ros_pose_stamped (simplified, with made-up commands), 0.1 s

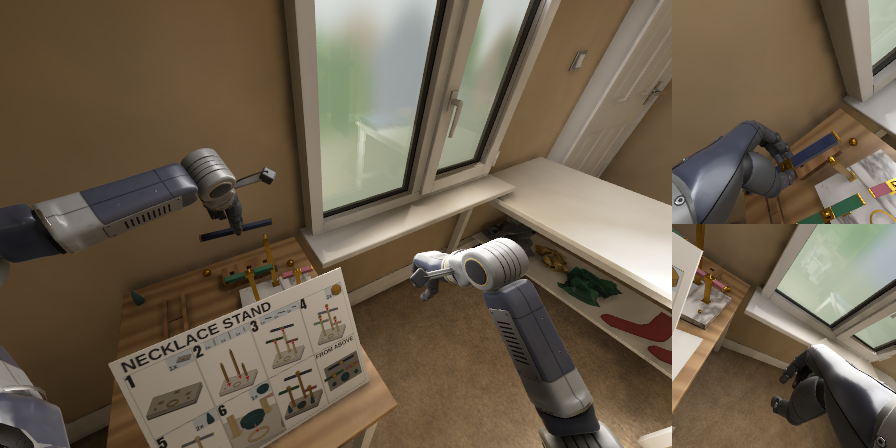R 505 -164 930, 0 0 -100, 95 30 0, 11, tips 15 29 124, 15 65 125, 6 43 74, -10 40 66, -22 39 60. L 598 293 1013, 0 0 -100, -87 -49 1, 11, tips 14 -34 124, 23 -59 125, 5 -60 125, -10 -43 55, -22 -41 51. Base. Head 4 39. Camera 119 7 1434, 77 6 -64, 7 -100 0
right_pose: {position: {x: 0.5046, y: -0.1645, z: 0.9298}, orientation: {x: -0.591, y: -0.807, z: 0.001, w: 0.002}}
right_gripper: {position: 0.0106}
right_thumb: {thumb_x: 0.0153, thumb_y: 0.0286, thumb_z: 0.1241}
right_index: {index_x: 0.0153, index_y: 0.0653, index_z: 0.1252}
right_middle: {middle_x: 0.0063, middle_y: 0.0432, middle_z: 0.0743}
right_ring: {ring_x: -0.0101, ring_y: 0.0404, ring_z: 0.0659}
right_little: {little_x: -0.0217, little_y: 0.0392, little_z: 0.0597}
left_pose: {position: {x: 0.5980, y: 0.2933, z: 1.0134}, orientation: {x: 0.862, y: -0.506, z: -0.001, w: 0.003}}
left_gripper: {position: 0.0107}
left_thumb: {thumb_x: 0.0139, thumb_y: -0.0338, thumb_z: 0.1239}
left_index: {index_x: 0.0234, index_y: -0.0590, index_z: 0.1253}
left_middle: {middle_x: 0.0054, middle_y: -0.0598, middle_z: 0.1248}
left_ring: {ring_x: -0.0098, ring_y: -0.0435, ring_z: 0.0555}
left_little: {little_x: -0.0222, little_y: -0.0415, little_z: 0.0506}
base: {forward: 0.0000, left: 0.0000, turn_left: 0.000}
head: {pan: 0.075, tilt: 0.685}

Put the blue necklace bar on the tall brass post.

right_pose: {position: {x: 0.5045, y: -0.1649, z: 0.9295}, orientation: {x: -0.590, y: -0.807, z: 0.001, w: 0.002}}
right_thumb: {thumb_x: 0.0154, thumb_y: 0.0288, thumb_z: 0.1242}
right_index: {index_x: 0.0156, index_y: 0.0646, index_z: 0.1251}
right_middle: {middle_x: 0.0061, middle_y: 0.0434, middle_z: 0.0738}
right_little: {little_x: -0.0210, little_y: 0.0393, little_z: 0.0591}
left_pose: {position: {x: 0.6101, y: 0.2505, z: 1.0098}, orientation: {x: 0.860, y: -0.510, z: -0.001, w: 0.001}}
left_gripper: {position: 0.0000}
left_thumb: {thumb_x: 0.0157, thumb_y: -0.0527, thumb_z: 0.1169}
left_index: {index_x: 0.0219, index_y: -0.0492, index_z: 0.1216}
left_middle: {middle_x: 0.0057, middle_y: -0.0515, middle_z: 0.1209}
left_ring: {ring_x: -0.0099, ring_y: -0.0428, ring_z: 0.0556}
left_little: {little_x: -0.0219, little_y: -0.0415, little_z: 0.0505}
